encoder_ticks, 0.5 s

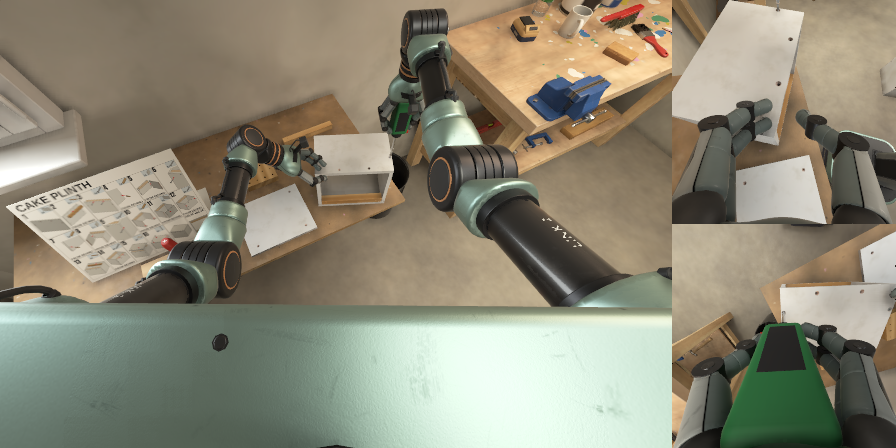R joints 56 -8 44 -5 -100 -89, 661 -161 339, 0 -1 -100, -8 100 -1, 35, tips 0 -27 145, 12 25 146, -12 25 146. L joints 27 -3 60 44 -76 7, 595 49 222, 18 -70 -69, -97 -24 -1, 26, tips 0 22 146, 12 -21 146, -12 -21 146. Torso joints 914. Base. Camera 108 1 894, 43 0 -90, 1 -100 0
2681,1958,2545,1993,912,1037,35,0,-27,145,12,25,146,-12,25,146,2353,2017,2727,2543,1182,2132,26,0,22,146,12,-21,146,-12,-21,146,914,0,0,2048

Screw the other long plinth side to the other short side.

2694,1963,2484,2003,951,1044,20,0,16,121,12,-10,130,-12,-10,130,2368,2017,2685,2544,1192,2124,33,0,22,146,12,-21,147,-12,-35,149,913,0,0,2048
